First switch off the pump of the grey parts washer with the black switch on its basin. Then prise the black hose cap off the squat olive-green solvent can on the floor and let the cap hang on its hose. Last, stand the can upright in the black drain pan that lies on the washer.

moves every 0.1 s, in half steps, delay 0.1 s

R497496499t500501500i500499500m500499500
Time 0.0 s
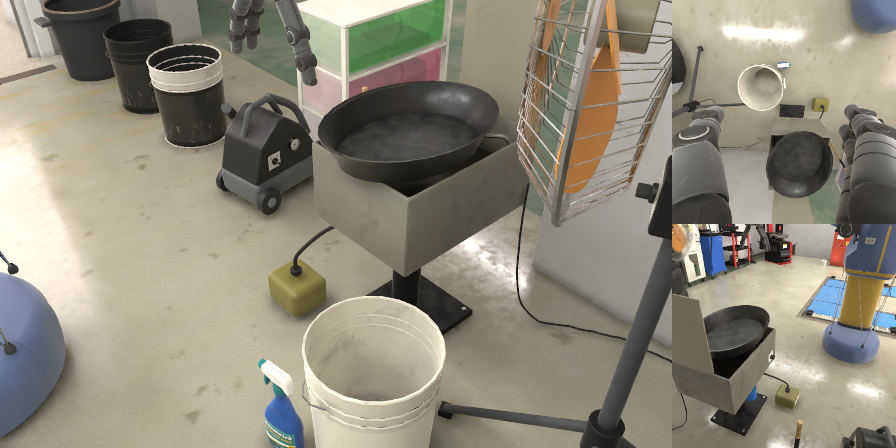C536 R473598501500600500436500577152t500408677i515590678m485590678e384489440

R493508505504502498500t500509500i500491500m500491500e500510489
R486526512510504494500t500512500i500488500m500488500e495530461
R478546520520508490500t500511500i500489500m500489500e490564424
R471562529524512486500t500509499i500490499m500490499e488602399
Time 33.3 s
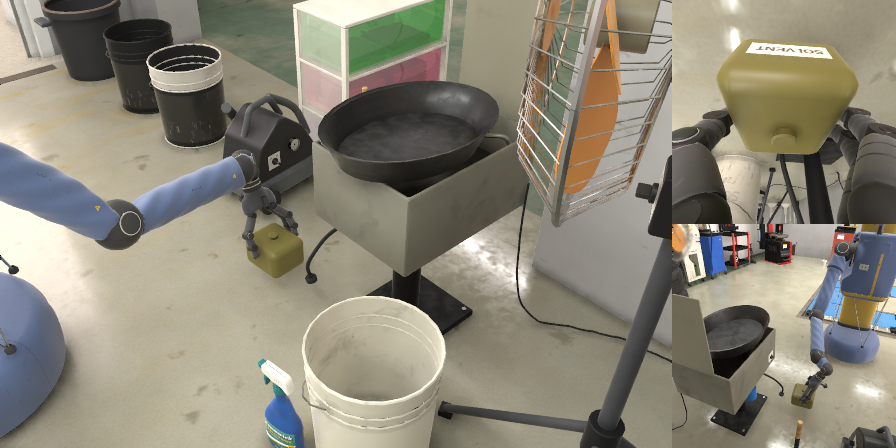C536 R444805641530591471570500572124t500427677i515573678m485573679e367717551

R518384518500474500500e510490509
R523384519498474501500e506494515
R521386519497474499500e503492518
R521386519497474499500e504490524
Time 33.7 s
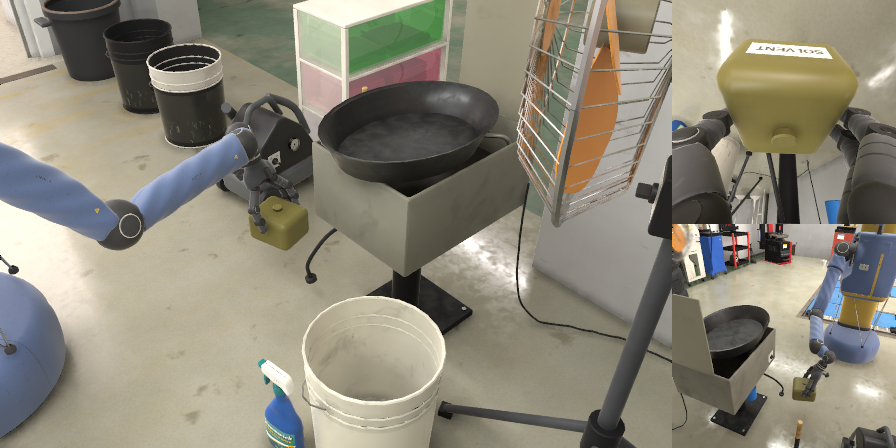C536 R449779646536591479551499586124t500427677i515573678m485573679e367717550

R523384519498474501500e504488531
R525384518500476500500e505484537
R526384520499476498500e508480540
R526386520499476498500e508478544
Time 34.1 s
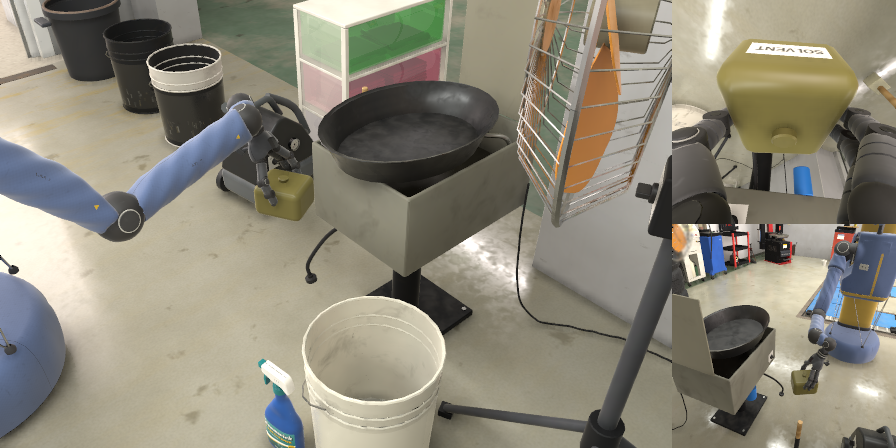C536 R455756650540591487533499595124t500427677i515573678m485573679e367715556

R528388516499476498500e509474546
R528386516499476498500e512468549
R530386515497476499500e512462549
R531388517499476498500e515458552
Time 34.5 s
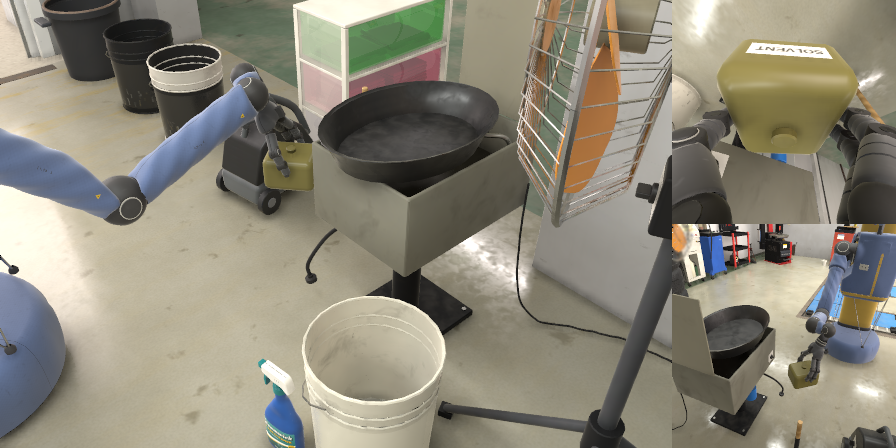C536 R461736654541591494516499599124t500427677i515573678m485573679e367710565

R532388515499476498500e520458542
R534388514499478498500e524456536
R537386511499478498500e527448539
R537388511499478498500e529440542
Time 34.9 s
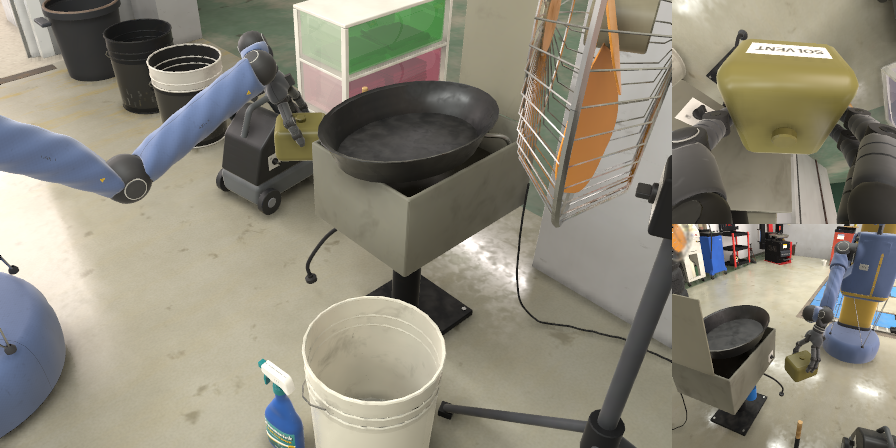C536 R469714658542591501497500600124t500427677i515573678m485573679e369701576

R539388510499478498500e532438534
R542390506501478497500
R544390506501478497500
R545390503501478497500
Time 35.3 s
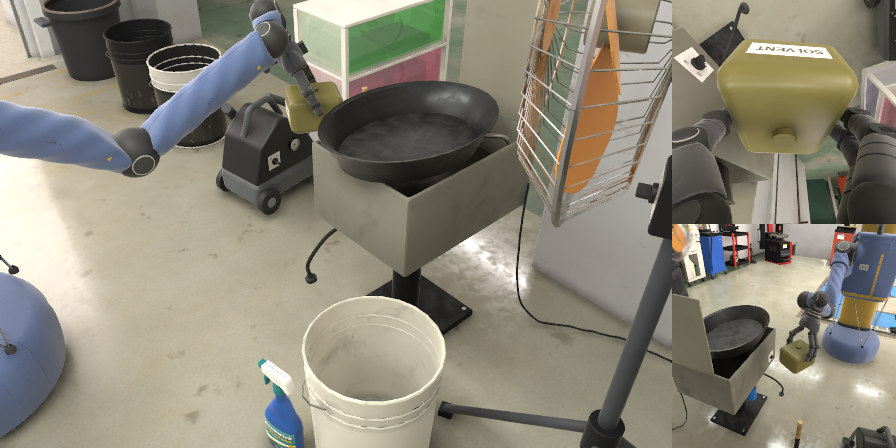C536 R479692660541591509479500598124t500427677i515573678m485573679e374689584

R548390500499480498500
R550392494499480498500
R552394489501480497500
R556398483502482499500
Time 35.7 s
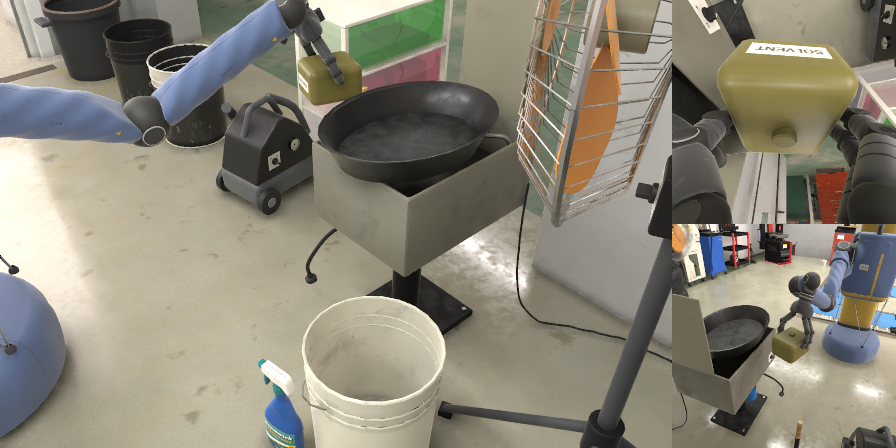C536 R490671661539591515463500593124t500427677i515573678m485573679e382671590

R557400476502482499500
R559404465501484497500
R561412455501486497500e562412461
R562422441499488498500e562418450
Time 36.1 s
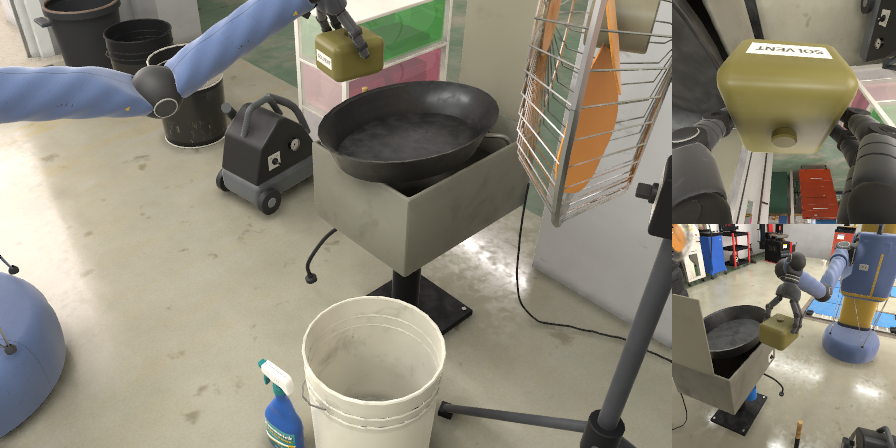C536 R506650655536591522449500586124t500427677i515573678m485573679e393652589

R559434430499488498500e557430444
R555450419501492497500e547460441
R550462407501494497500e539482443
R543476402e533492445
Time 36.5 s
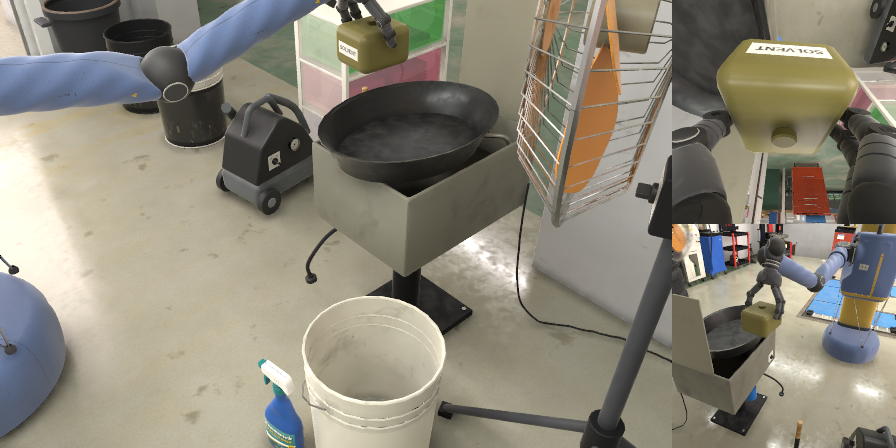C536 R520639640534591524442500581124t500427677i515573678m485573679e404637580

R536488398e528502447
R528500397e521518452
R522506398e516528456
R517512395e515530457
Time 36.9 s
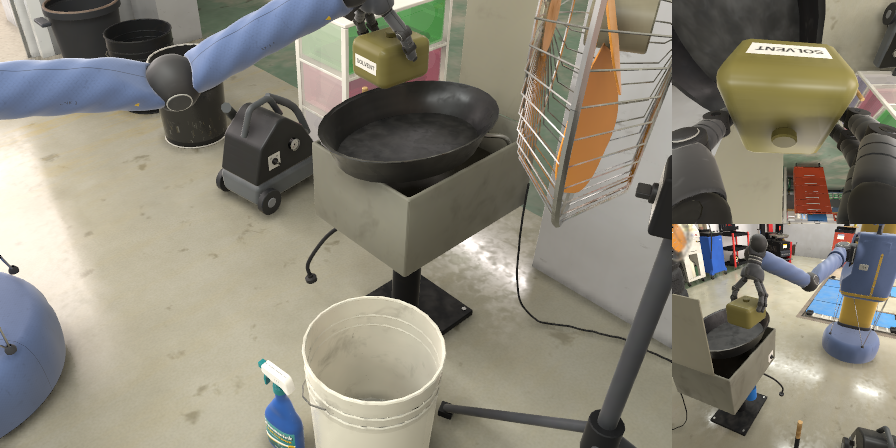C536 R529640618534591525441500581124t500427677i515573678m485573679e408638572

R512514395e511536459
R508520401500502500500
R506520411
R503514429497504499500
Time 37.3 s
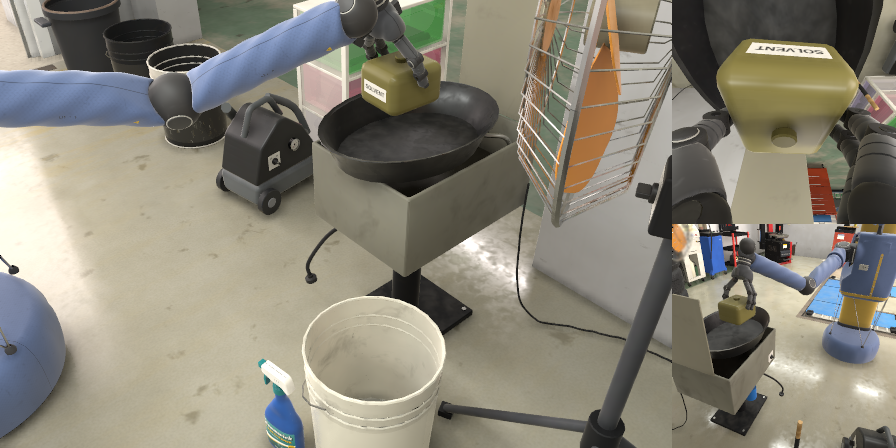C536 R533645598534590526441499581124t500427677i515573678m485573679e409646566

R499506451
R496496476
hold
hold
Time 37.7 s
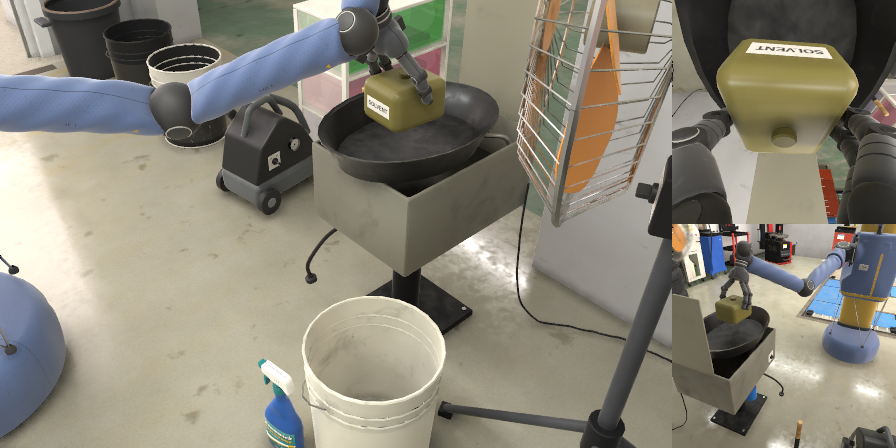C536 R534650586535590525442500582124t500427677i515573678m485573679e409650563

hold
R496488500
hold
R494486500
R492486501
hold
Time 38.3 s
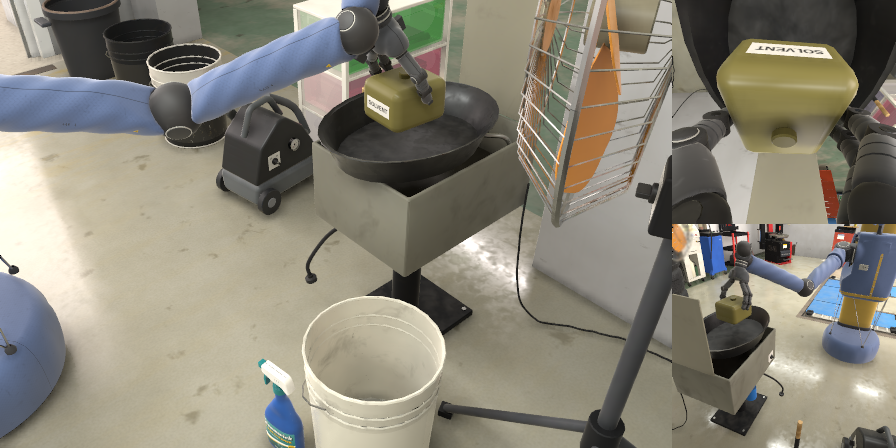C536 R534650586535591524443500582124t500427677i515573678m485573679e409650563

hold
R496486500
hold
R496498500
R496520500
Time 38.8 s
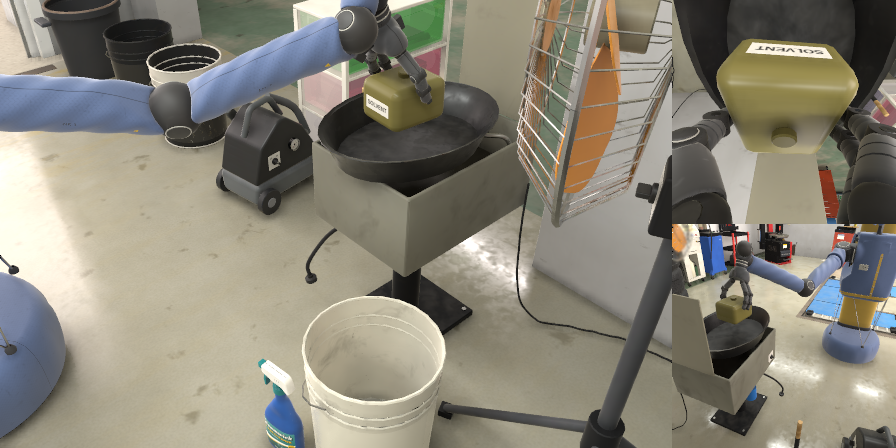C536 R534650587535591524443500582124t500427677i515573678m485573679e409650564

R496542502
R497556503
R494556502
R494540502
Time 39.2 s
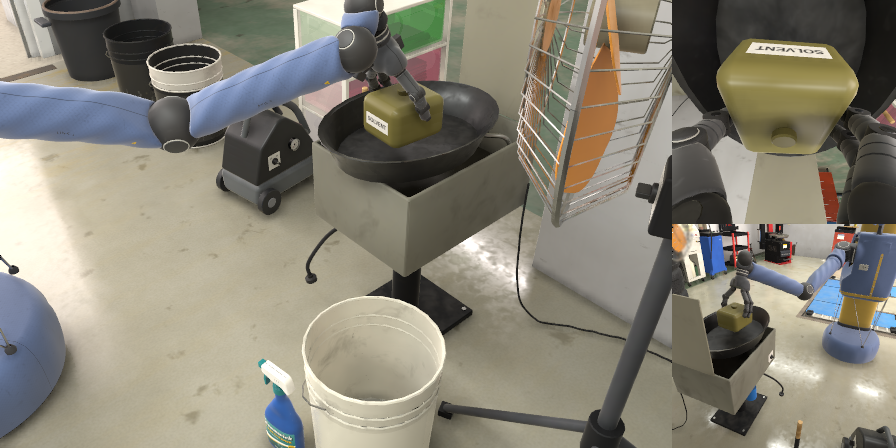C536 R534662588534591524443500582124t500427677i515573678m485573679e408657561

R496520502
R496510500
R495504498
R497502497
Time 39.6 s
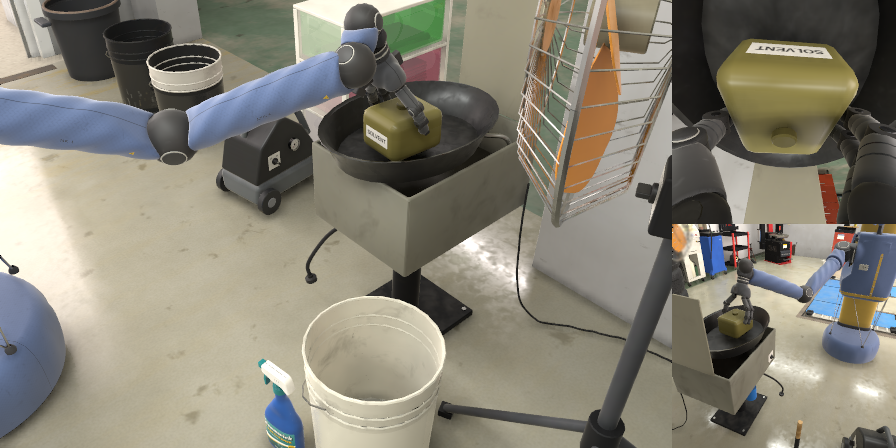C536 R534669588535591524443500582124t500427677i515573678m485573679e406663558

R497500497
hold
hold
hold
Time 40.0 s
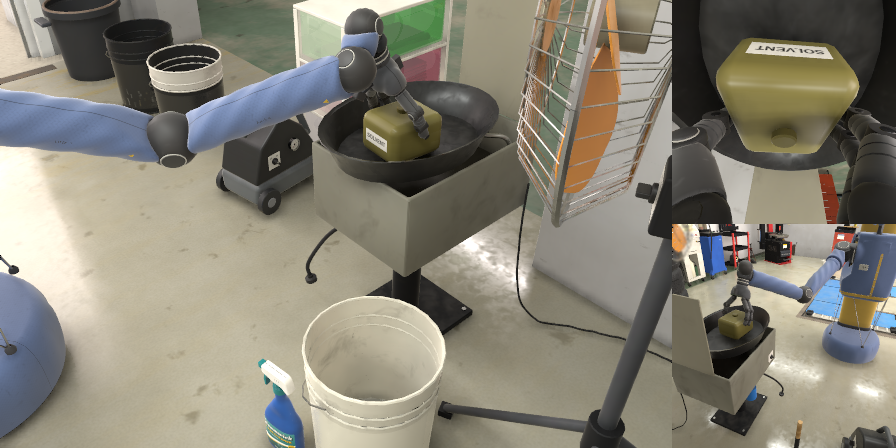C536 R534672588534591524443500582124t500427677i515573678m485573679e406665557

R496496502t500525501i500479502m500480502
Rt500510501i500492501m500493501
Rt500499500i500501500m500501500
Rt500498500i500502500m500502500
Rt500497500i500503500m500503500
Rt500497500i500504500m500504500
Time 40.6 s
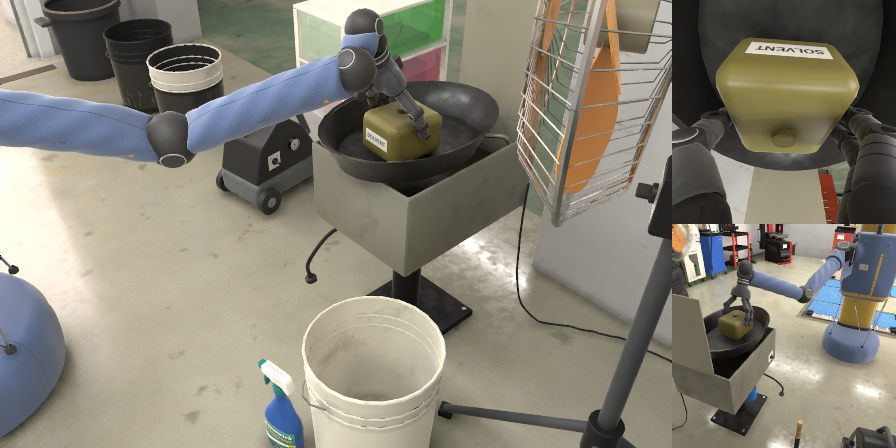C536 R534672588534591525442500582127t500425677i515575678m485574678e406665557

Rt500494500i500508500m500508500
Rt500491500m500506500
Rt500494500m500504500
R497496499
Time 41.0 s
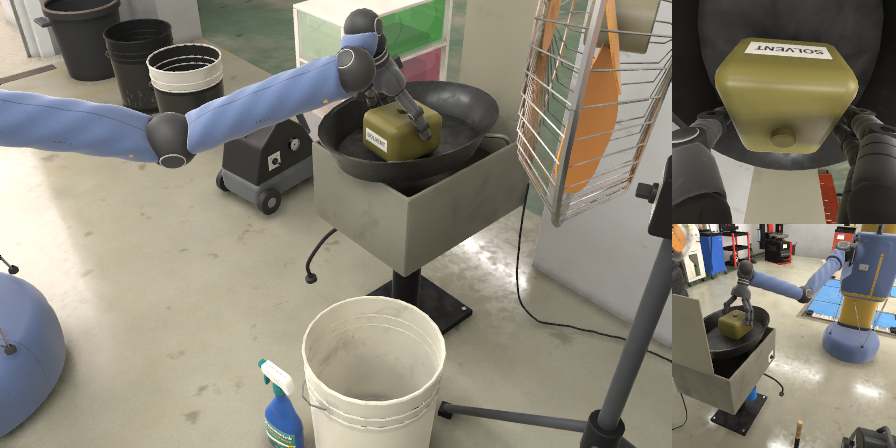C536 R534672588535591524443500582140t500419677i515581678m485581678e406665557

hold
hold
R498492501t500498500i500502500m500503500
R493476499502500499500t500493500i500507500m500507500
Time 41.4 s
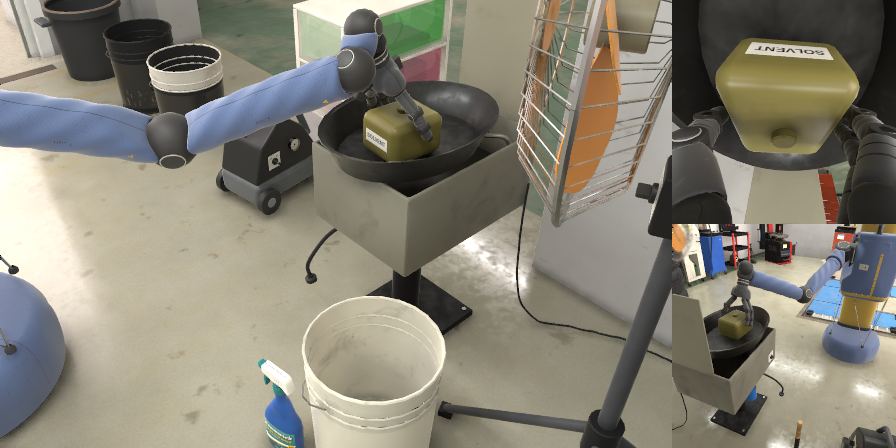C536 R534672588535591524443500582147t500415677i515584678m485583678e406665557

R487458495
R484444492503500497500t500496500
R484438492502500495500e496492517
R484432492503500492500
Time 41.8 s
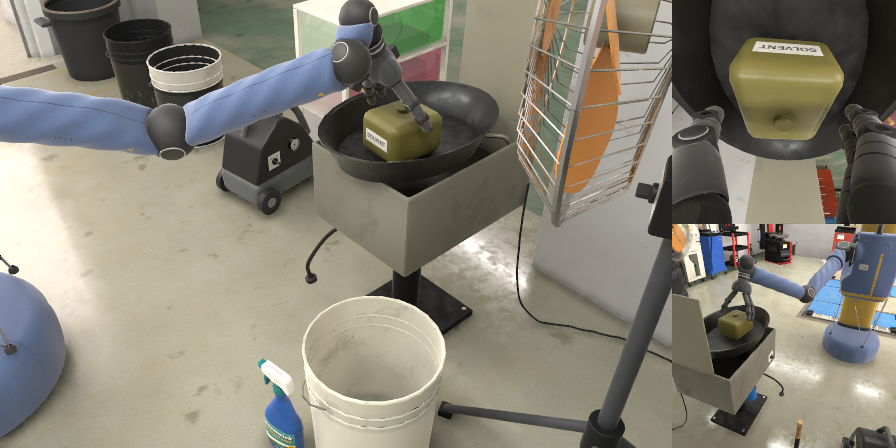C536 R532665587536590526442499582152t500408677i515591678m485591678e405663562

R484428492506500489500
R484422492509500485500
R485420491510502483500
R488434492507502486500
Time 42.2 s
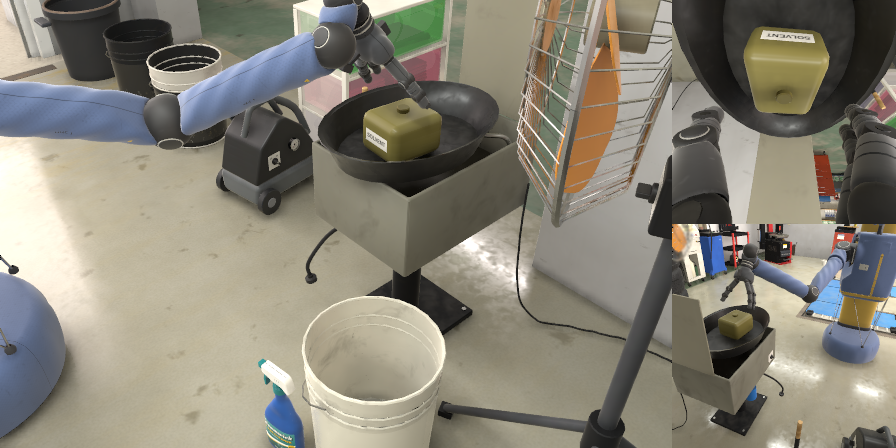C536 R529650585543585531442499582152t500408677i515591678m485591678e403660569

R491454493505500491500
R495476498
R496490502
hold
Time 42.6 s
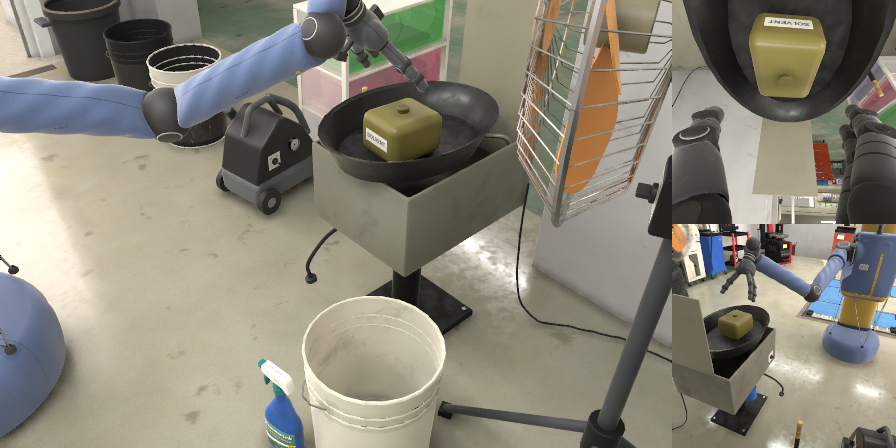C536 R528640584549580535442500582152t500408677i515591678m485591678e402658573

hold
hold
hold
hold
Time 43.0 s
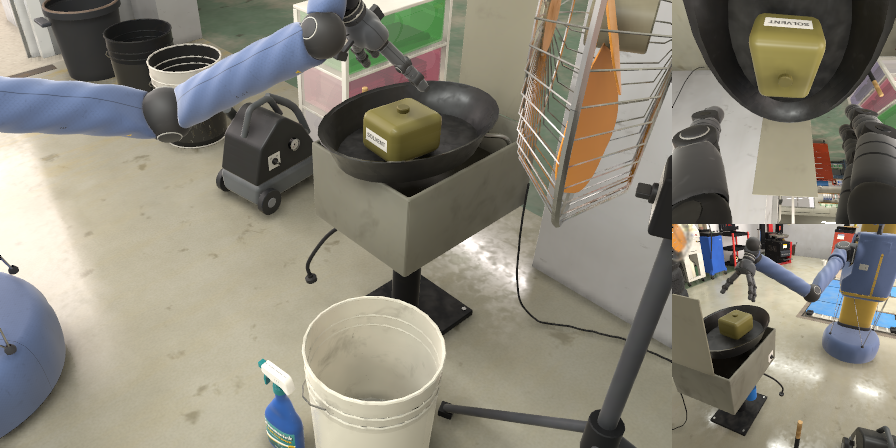C536 R528640584549580535443500582152t500408677i515591678m485591678e402658573

hold
hold
hold
hold
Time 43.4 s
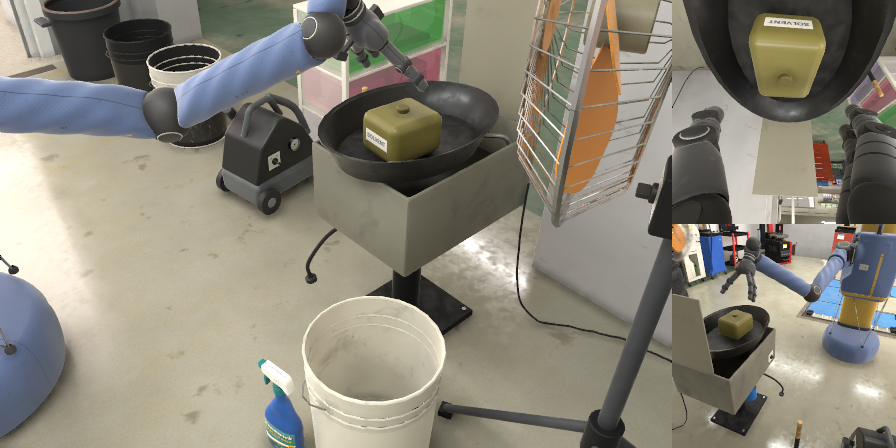C536 R528640584549580535443500582152t500408677i515591678m485591678e402658573

done
